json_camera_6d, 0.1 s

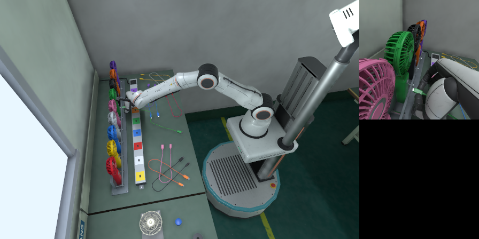R -371 -75 1466, -45 58 68, -9 -79 61, 1, tips 24 50 155, 26 80 156, 9 65 88, -14 61 79, -31 59 72. Base. Camera 1137, -1 -64 -77
{"arm": {"position": [-0.371, -0.075, 1.466], "rotation": [-0.889, -0.215, -0.403, -0.086, -0.788, 0.610], "gripper": 0.001, "thumb": [0.024, 0.050, 0.155], "index": [0.026, 0.080, 0.156], "middle": [0.009, 0.065, 0.088], "ring": [-0.014, 0.061, 0.079], "little": [-0.031, 0.059, 0.072]}, "base": [0.000, 0.000, 0.000]}

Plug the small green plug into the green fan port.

{"arm": {"position": [-0.380, -0.073, 1.465], "rotation": [-0.883, -0.231, -0.409, -0.074, -0.791, 0.607], "gripper": 0.000, "thumb": [0.025, 0.055, 0.153], "index": [0.027, 0.072, 0.152], "middle": [0.009, 0.065, 0.088], "ring": [-0.014, 0.062, 0.079], "little": [-0.030, 0.059, 0.072]}, "base": [0.000, 0.000, 0.000]}
